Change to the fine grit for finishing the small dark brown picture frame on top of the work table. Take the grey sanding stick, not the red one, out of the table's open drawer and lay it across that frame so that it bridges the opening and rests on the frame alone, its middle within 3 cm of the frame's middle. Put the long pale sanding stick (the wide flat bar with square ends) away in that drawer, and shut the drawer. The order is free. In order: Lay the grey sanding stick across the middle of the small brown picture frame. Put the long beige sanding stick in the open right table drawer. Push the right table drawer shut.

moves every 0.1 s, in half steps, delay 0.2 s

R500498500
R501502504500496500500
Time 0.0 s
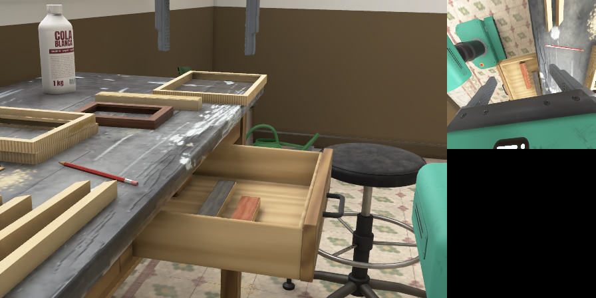C516 R490519439499600500403499524110e540424420

R504506513503492500500
R510512527507484499500
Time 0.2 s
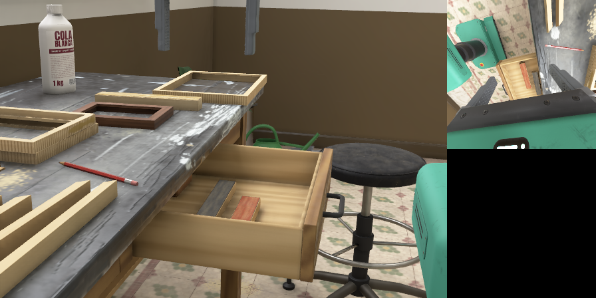C516 R490519439499600500403499524110e540424420

R514520540510474499500
R517526551511468500500
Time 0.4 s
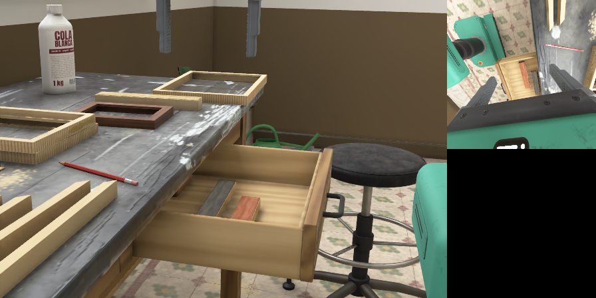C516 R490520441499600502402499520110e540425421

R520530556513466501500
R520530556514464503500
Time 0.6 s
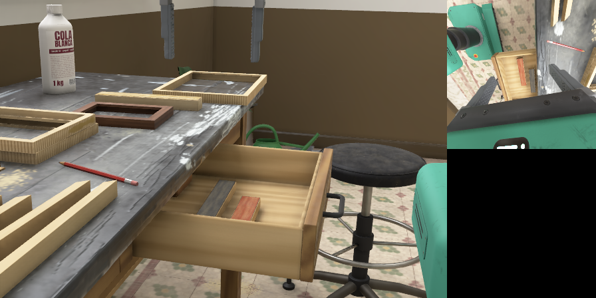C516 R492523446499600505400499509110e540426422

R520532556516464501500
R517528559516464504500
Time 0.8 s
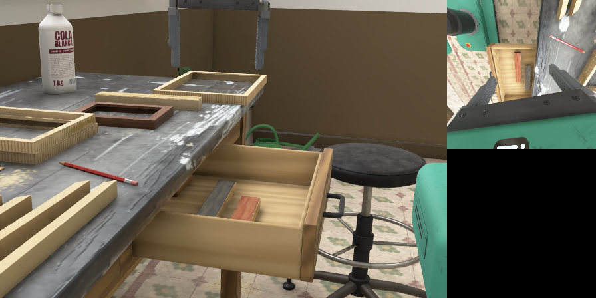C516 R494526452498599510400498496110e540427425

R519530558514464506500
R520530556514464506500
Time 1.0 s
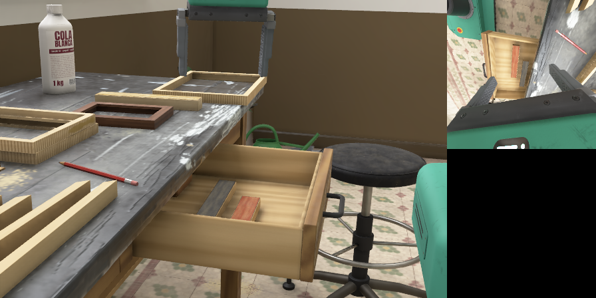C516 R496530458496599515402498483110e541428427

R516528558514462508500
R517528556514464508500
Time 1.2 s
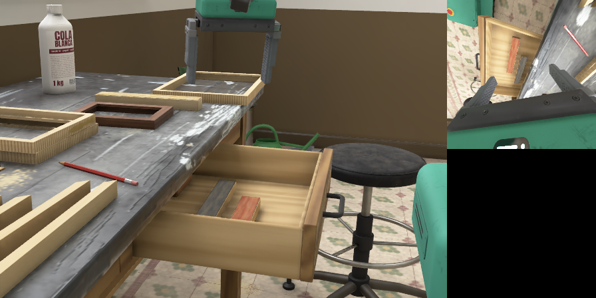C516 R498534464491598519405497469110e543429430

R519528555513464507500
R517530556511464508500
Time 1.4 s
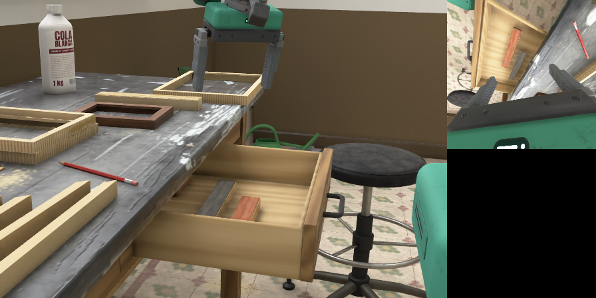C516 R500537471486597522410497456110e546431434

R517530556511464511500
R516528555510464513500
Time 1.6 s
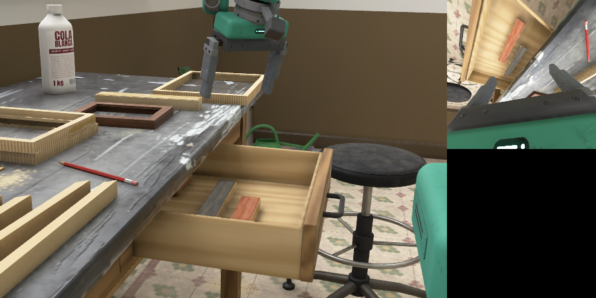C516 R502540477480595524417497444110e548433439

R517528554510464513500
R519530552509464511500
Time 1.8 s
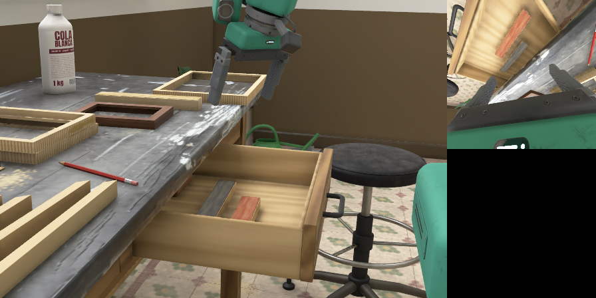C516 R503544483473593524426496433110e552435445

R517530551509464511500
R517530554507464513500
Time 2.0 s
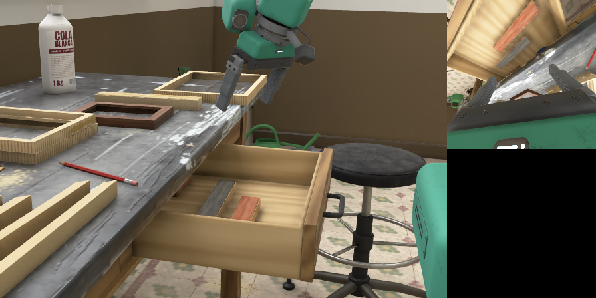C516 R505547488466591523436496424110e557438454

R516532552506464514500
R514530548503464514500
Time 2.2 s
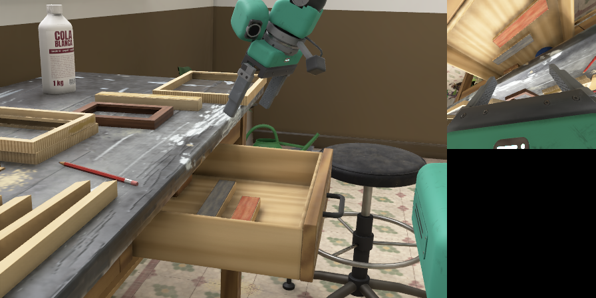C516 R507551494459589521447496415110e563442462

R510526544503466514500
R510524538504470513500
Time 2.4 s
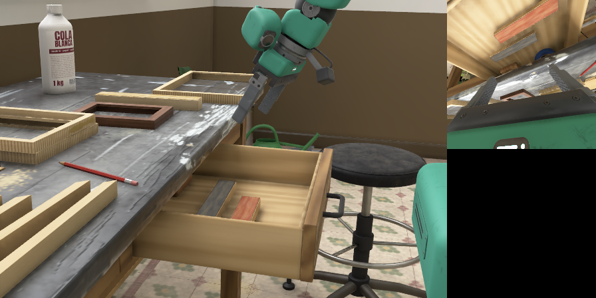C516 R509555499452586517459495409110e571447473

R509528531501472510500e578586555
R506526528501472510500e568590539
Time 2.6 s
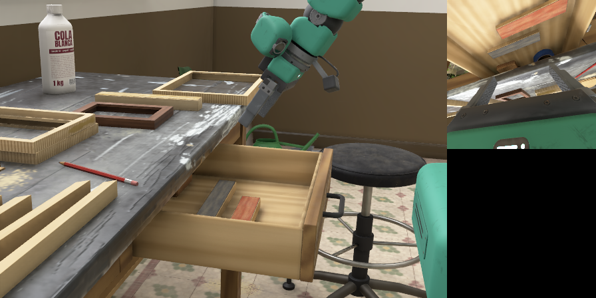C516 R510557504446583512471494404110e582456484

R506524525501472510500
R504524518499474510500e526562520
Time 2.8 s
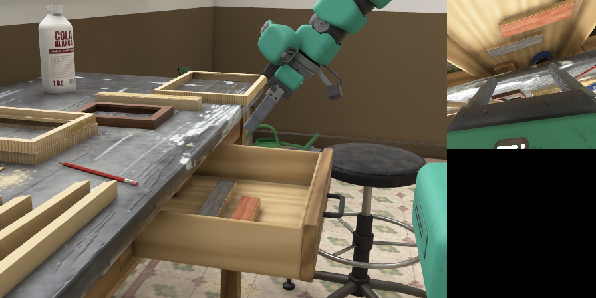C516 R510561507442581506481494402110e590465490

R504524521499476510500
R500528523500474511500
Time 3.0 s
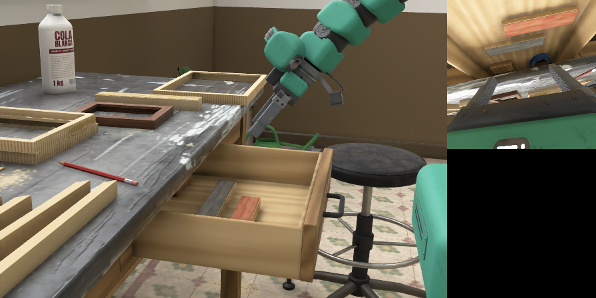C516 R511563510438579500492494401110e597476492

R497530520500470511500
R493532518500466511500
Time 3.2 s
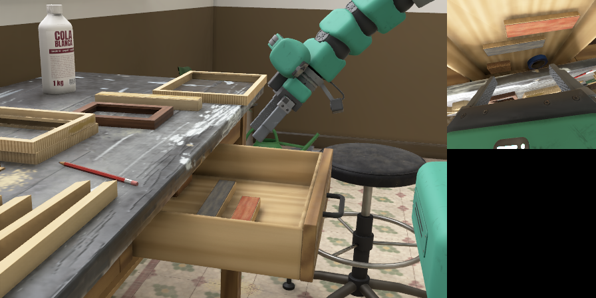C516 R512567513436576494501493400110e598480495

R490538516499464513500
R487540513496466513500
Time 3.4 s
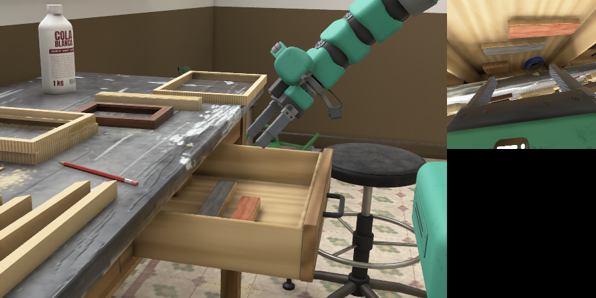C516 R512570515434573486513492401110e595482498

R486540509496468513500
R484534504499472510500e429544523
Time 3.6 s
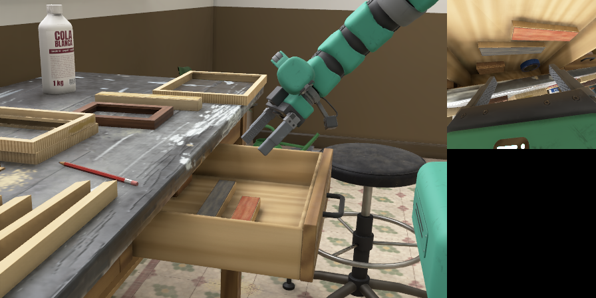C516 R511575516433570476526492404110e590487502

R487526501499480507500e448534519
R490516499499488504500e465524516
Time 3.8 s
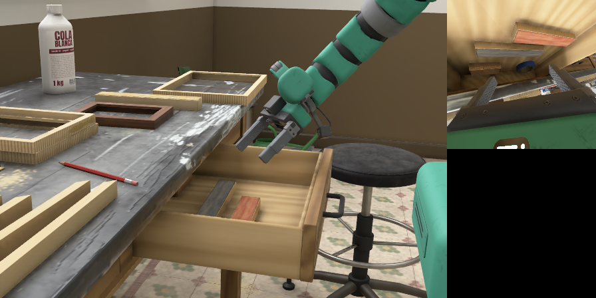C516 R510579518433566467537492408110e582492504

R496506496499494501500e483510509
hold
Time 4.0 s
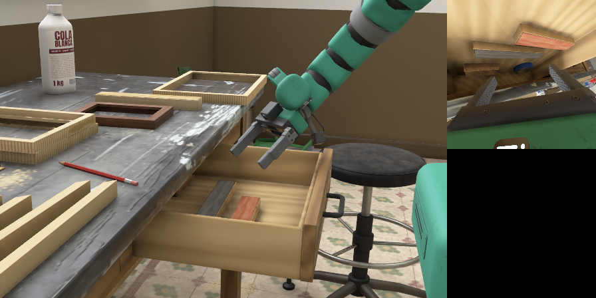C516 R508582518433564462544492410110e576496507

hold
hold
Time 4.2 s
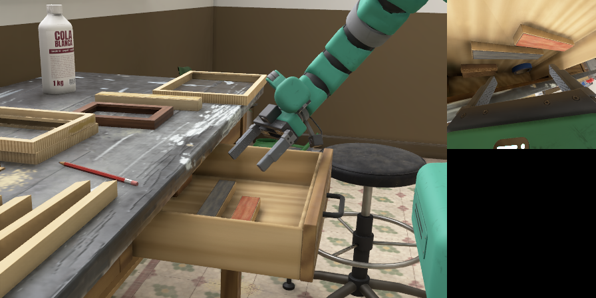C516 R508583517434564461545492411110e574497508

hold
hold
R499496499
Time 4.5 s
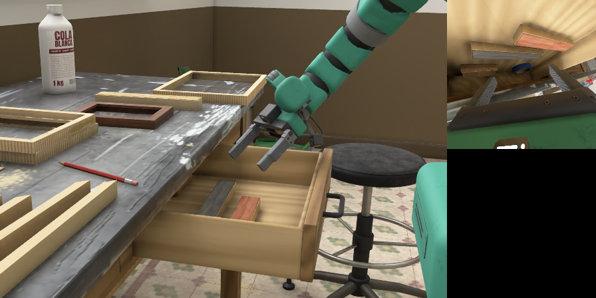C516 R508583517434564461545492411110e574497508

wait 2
R493508504500498500500e486508511
R483520509500494500500e469516520
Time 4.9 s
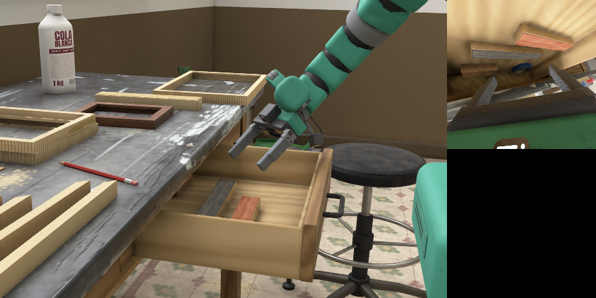C516 R508582517434564461545492411110e574497508

R473536513499494499500e452530526
R465546513499494499500e439546521
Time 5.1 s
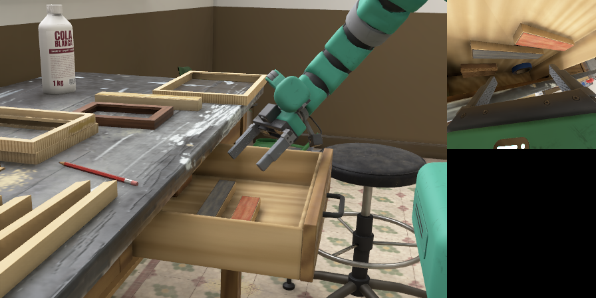C516 R507583518434564461546492411110e573497508

R459548513499494499500e439552513
R460544511e446552506
